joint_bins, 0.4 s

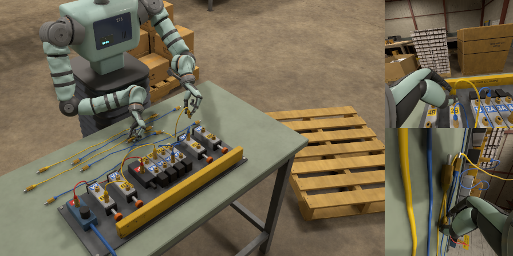R joints 19 15 -56 104 11 -133 73, 382 -146 11, 10 -76 -64, 99 14 0, 7, tips 13 26 104, 13 54 105, 5 37 62. L joints 44 15 -28 95 37 -84 101, 578 8 193, 25 -59 -77, -94 -32 -6, 3, tips 13 -29 104, 13 -51 105, 6 -38 53. Torso joints 352. Base. Camera 1431 -753 1036, -57 52 -63, 66 75 2

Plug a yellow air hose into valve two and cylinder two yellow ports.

128 128 128 127 128 129 128 30 128 129 128 128 126 128 128 128 128 128 128 128 128 128 128 128 0 128 128 128 128 128 128 128 128 128 128 128 128 128
